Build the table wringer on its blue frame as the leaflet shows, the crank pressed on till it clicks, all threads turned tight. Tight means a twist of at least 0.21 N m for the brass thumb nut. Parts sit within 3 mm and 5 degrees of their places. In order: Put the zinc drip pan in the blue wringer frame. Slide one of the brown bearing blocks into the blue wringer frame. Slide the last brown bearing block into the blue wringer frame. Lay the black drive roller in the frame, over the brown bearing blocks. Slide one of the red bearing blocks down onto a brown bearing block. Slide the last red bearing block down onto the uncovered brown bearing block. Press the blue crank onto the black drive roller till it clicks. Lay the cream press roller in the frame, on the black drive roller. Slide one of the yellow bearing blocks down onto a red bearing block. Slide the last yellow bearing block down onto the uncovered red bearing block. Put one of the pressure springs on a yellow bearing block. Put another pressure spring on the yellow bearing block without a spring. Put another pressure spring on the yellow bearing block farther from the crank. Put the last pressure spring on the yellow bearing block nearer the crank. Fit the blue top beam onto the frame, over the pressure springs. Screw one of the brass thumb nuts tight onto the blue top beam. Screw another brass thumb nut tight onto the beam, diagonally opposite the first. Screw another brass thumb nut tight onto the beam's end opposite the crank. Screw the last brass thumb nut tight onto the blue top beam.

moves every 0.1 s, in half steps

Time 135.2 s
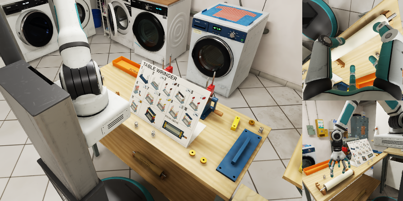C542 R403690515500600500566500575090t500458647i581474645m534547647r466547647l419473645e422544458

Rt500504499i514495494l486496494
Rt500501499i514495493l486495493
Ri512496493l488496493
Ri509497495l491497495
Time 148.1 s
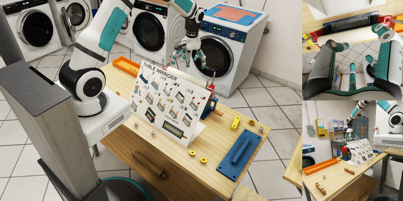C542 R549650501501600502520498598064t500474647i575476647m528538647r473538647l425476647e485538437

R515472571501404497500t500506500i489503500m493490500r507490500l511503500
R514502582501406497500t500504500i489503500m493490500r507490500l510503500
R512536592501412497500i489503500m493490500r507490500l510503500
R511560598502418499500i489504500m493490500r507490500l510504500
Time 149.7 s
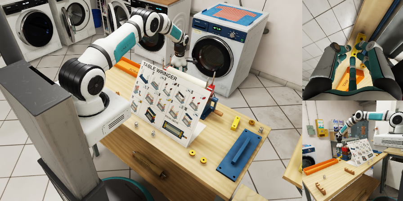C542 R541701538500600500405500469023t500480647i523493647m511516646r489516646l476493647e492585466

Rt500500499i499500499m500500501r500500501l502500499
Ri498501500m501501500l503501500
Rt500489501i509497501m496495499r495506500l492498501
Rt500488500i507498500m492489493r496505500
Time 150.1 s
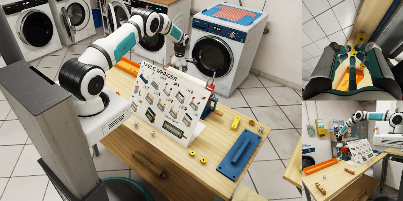C542 R541701538500600500405500469023t500479646i522493646m510514646r488516647l479493646e492585466

Rt500483503i510496503m492489493r495507501l490497502
Rt500481503i512496503m492489492r494509502l488496503
Rt500480502i512496502m493491493r494509502l488496502
Rt500482500i510497501m494492493r494509501l489496501
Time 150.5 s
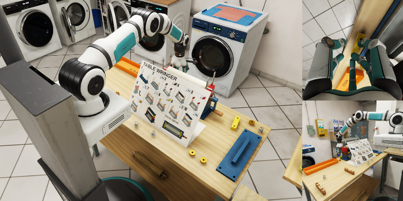C542 R541701538500600500405500470034t500456649i535489649m500501638r482525648l465489649e492585466

Rt500482499i511497501m495493494r494509501l490496501
Rt500482498i511497500r494509501l489496500
Ri510497500m498497498r493509501l489497500
Ri510497499r493509500l490497499
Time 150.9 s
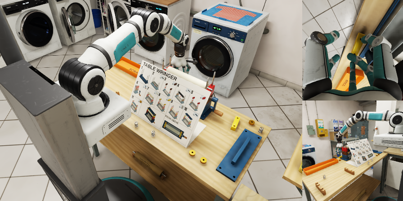C542 R541701538500600500405500470061t500435647i547485649m496494632r475535649l452484649e492585466

Ri510496499r494508500l490497499
Ri510496499r494508499l490497499
Ri510496498r494509499l490497498
R500498496i508497499r494508499l492497499
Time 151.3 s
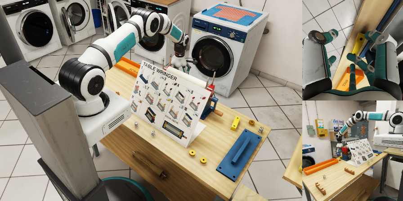C542 R541701538500600500405500470071t500433647i559481648m495494632r467545649l441481648e492585466

R500510496r494509498l495498499
R501524497r495507499
R501538497r496505499
R500546496500502500500
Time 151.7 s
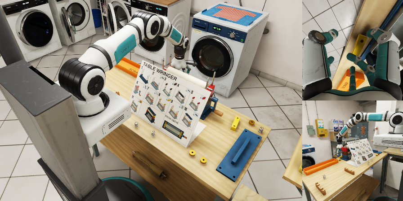C542 R541705538500600500405500470078t500433647i563479647m495494632r462553647l436479647e492589467

R500540496
R500530496
R501514497
hold
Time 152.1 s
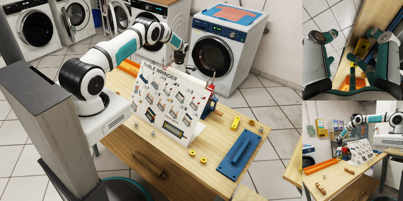C542 R541713538500600500404500470079t500433647i563479647m495494632r460555647l436479647e493595467

hold
R498498496i491503500r505493500
Ri486505500r509488500
Ri488504501r508490501
Ri490504501r506491501
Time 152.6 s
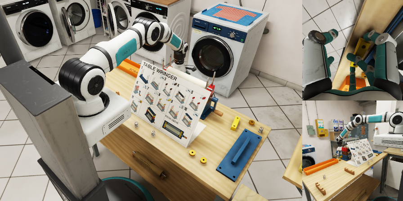C542 R541713538500600500404500470073t500433647i554482647m495494632r466547647l436479647e493594467

Ri490503501r506492501
Ri489504500r506492501
Rr507491500
Ri491505499
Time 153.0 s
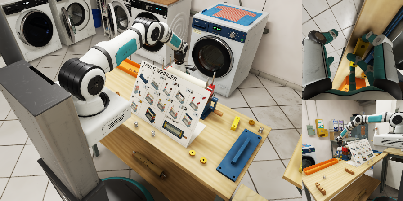C542 R541713538500600500404500470070t500433647i549482649m495494632r467543649l436479647e493594467

hold
Rr508493499
hold
hold
R501482497
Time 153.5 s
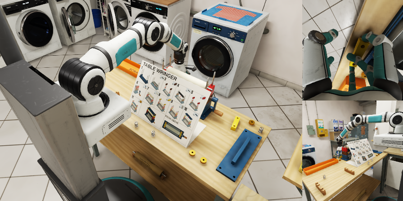C542 R541713538500600500404500470070t500433647i549482649m495494632r467542649l436479647e493594467

R501460497502502499500
R505434497502512499500
R512418496500526500500
R522414496500550500500
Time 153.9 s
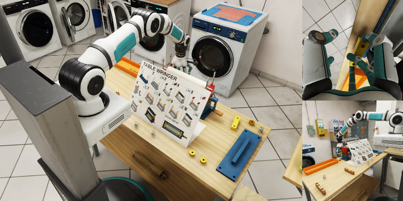C542 R543699538500600500401500485070t500433647i549482649m495494632r467542649l436479647e492585466

R533418495500572500500
R539416494500586500500
R542414495500594500500
R541416493500598500500
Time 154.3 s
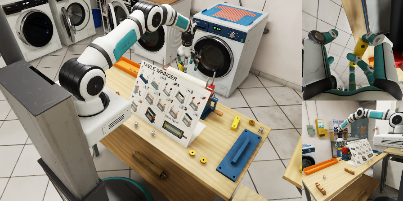C542 R552681537501600500413500549070t500433647i549482649m495494632r467542649l436479647e494578462

R538420492500600500500
R530422492501600502500
R518426491501598502500
R508432489500598500500
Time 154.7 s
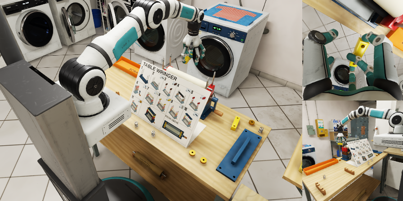C542 R557665536500600500470500595070t500433647i549482649m495494632r467542649l436479647e495573459

R501434488500598500500
R489440487500598500500
R479446486500600500500
R469450487501600502500
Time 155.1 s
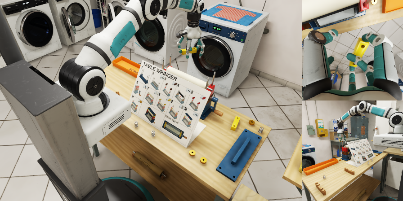C542 R554652534501600500543500590070t500433647i549482649m495494632r467542649l436479647e493564457

R459454485501598502500
R452458484500598500500
R445460485500598500500
R443464484501600502500
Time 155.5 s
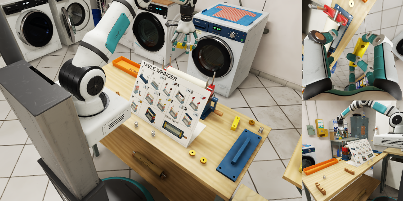C542 R543644531501600500593499538070t500433647i549482649m495494632r467542649l436479647e486552453

R445466483501600502500
R446468482500598500500
R448472481500598500500
R448480481501600502500
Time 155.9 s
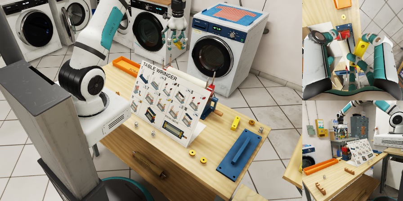C542 R532638528501600500593499464070t500433647i549482649m495494632r467542649l436479647e479542448

R449488478501600502500
R454502476499596503500
R459514476501590502500
R465520479500578500500
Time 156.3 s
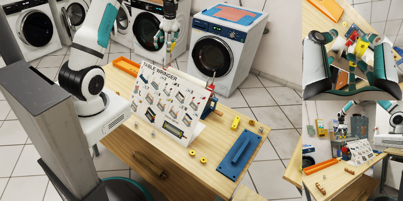C542 R522639523500600500548500412070t500433647i549482649m495494632r467542649l436479647e473536444

R471524483500564500500
R483528488500542500500
R491528491500522500500
R496516493
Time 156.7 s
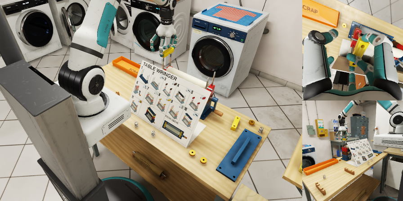C542 R518646521500600500523500403070t500433647i549482649m495494632r467542649l436479647e472535443

R500504496500502500500
hold
hold
R499500498498500501500
R499504498497502499500
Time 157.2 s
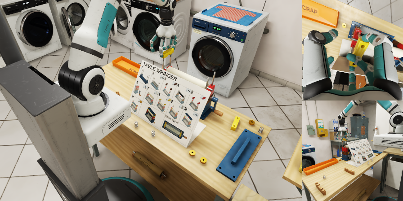C542 R518646521500600499522499402070t500433647i549482649m495494632r467542649l436479647e472535444

R501510497497502499500
R500512496
R500512496
R500512496
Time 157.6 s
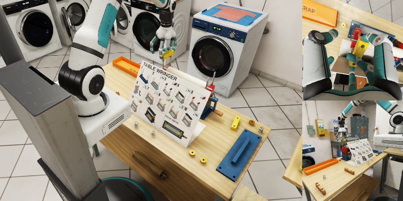C542 R518649521500600498521498402070t500433647i549482649m495494632r467542649l436479647e473537445

hold
R501500497
hold
hold
R501502497
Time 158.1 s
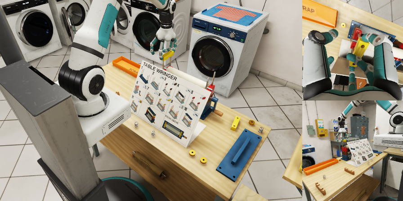C542 R518650521500600498521498402070t500433647i549482649m495494632r467542649l436479647e473537446

R501508497
R501512497
R500512496
R500512496
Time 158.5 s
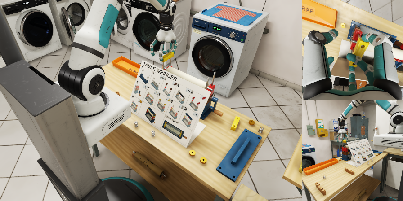C542 R518653521500600498521498402070t500433647i549482649m495494632r467542649l436479647e473538447

R500512496
hold
R499500498
hold
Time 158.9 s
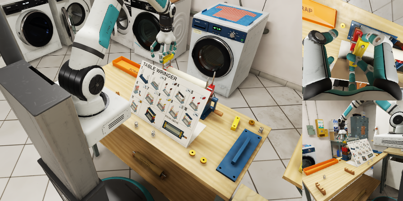C542 R518654521500600498521498402070t500433647i549482649m495494632r467542649l436479647e474539447

hold
R501518497
R499540498
R499556498
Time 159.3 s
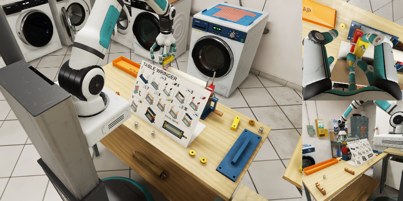C542 R518658521500600498521498402070t500433647i549482649m495494632r467542649l436479647e475540449

R499560498
R500546496
R500528496
R500512496
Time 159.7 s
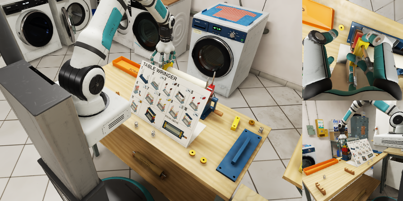C542 R518669522500600498521498402070t500433647i549482649m495494632r467542649l436479647e477545452

hold
hold
Ri515495500r491513500
hold
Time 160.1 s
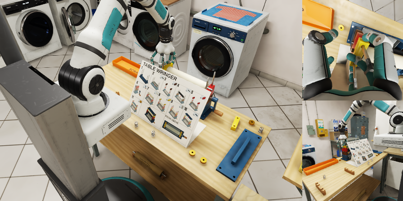C542 R518670521500600498521498402073t500433647i554481649m495494632r465547650l436479647e477545452

Ri515495499r490513499
Ri510497498r495507498
Ri503500498r500502498
Ri500501499r502499499
Ri498502499r502499499
hold
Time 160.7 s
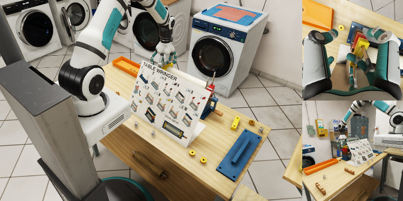C542 R518670521500600498521498402080t500433647i565478647m495494632r459555648l436479647e477545452

hold
hold
R501480497
R501460497
R499436498
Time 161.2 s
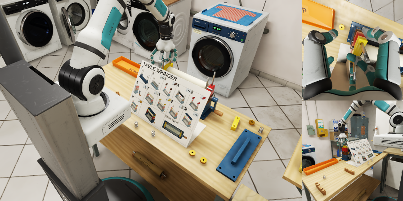C542 R518664521500600498521498402080t500433647i564479647m495494632r460555647l436479647e476543451

R498418496
R502408495500498500500
R506412490500492500500
R524428477500476500500
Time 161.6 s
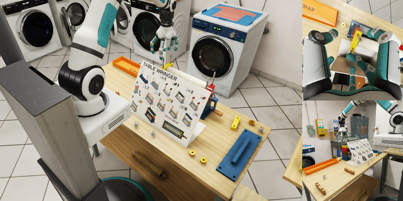C542 R519646520501600499526498404080t500433647i564479647m495494632r460555647l436479647e472536445

R543446461498458501500
R563456442499440503500
R575462431499424503500
R584472427501418502500
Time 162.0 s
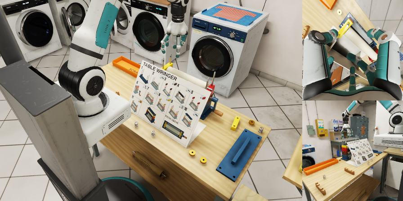C542 R533637508500600498568499427080t500433647i564479647m495494632r460555647l436479647e475532437

R589482427500418500500
R594490424500418500500
R596498423498418501500
R598508424498418501500
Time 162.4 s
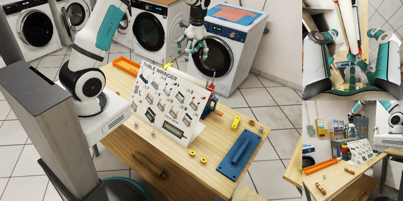C542 R554636492500600499598500480080t500433647i564479647m495494632r460555647l436479647e482533431

R601514425500418500500
R603520424500420500500
R603524424500420500500
R600528428500418500500
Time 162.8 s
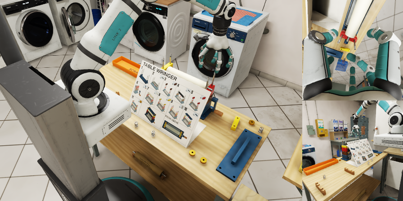C542 R574640478500600499594500533080t500433647i564479647m495494632r460555647l436479647e494539427

R595534430500418500500
R589544436500416500500
R582554441500412500500
R573566446502410499500
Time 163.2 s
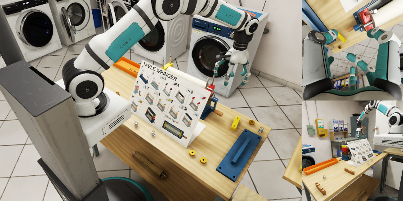C542 R596651463499600499549501587080t500433647i564479647m495494632r460555647l436479647e508551424

R564576450501408497500
R556586456501406497500
R547598465499404498500
R538608470500402500500
